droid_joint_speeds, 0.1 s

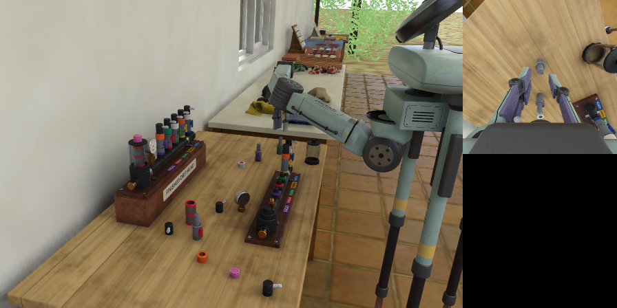R joints 23 110 94 73 70 92 -143, 529 -525 930, 0 0 -100, -75 67 0, 34. Torso joints 616. Base. Camera 559 1189 1459, 10 -93 -36, -99 -12 2

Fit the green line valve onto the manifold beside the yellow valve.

[-0.01, -0.06, 0.06, 0.06, 0.04, -0.09, -0.11, 0.72, 0.000, 0.000, 0.000, 0.00]
